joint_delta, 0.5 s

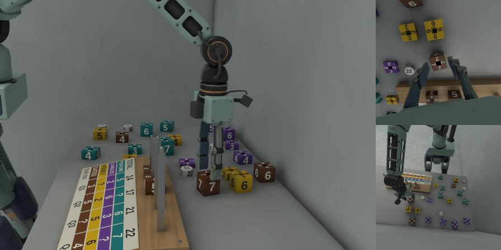R joints 36 57 19 78 -21 48 -19, 572 -247 870, 0 0 -100, 13 -99 0, 58. Torso joints 416. Base. Camera 308 -993 1197, 25 93 -27, 97 -25 4

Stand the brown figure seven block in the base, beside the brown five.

R505523508496479486512472 B500500500
